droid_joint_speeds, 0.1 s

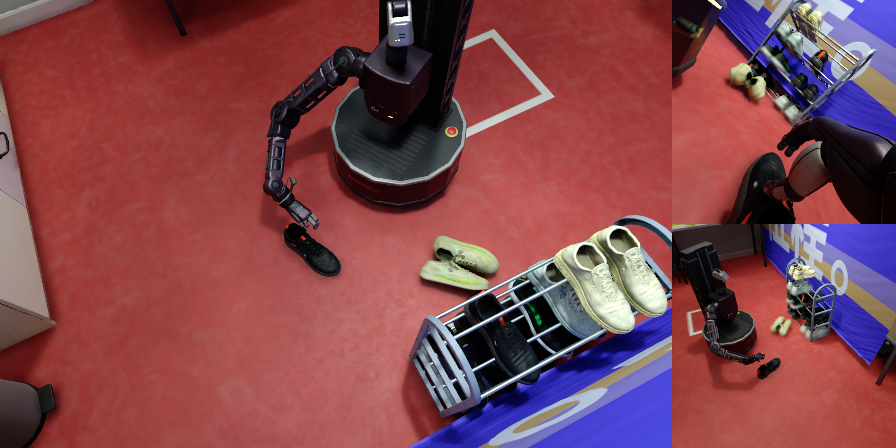R joints 43 37 -64 69 118 -52 -86, 489 -81 149, 4 33 -94, 10 94 34, 40, tips 12 13 105, 20 65 105, 5 66 105, -8 34 55, -18 33 50. Torso joints 48. Base. Camera 997 512 1743, -31 -29 -90, -56 82 -7

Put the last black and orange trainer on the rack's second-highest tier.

[0.00, 0.00, 0.00, 0.00, 0.00, 0.00, 0.00, 0.50, 0.000, 0.000, 0.000, 0.000, 0.000, 0.000, 0.000, 0.000, 0.000, 0.000, 0.000, 0.000, 0.000, 0.000, 0.000, 0.000, 0.074, -0.192, 0.00]
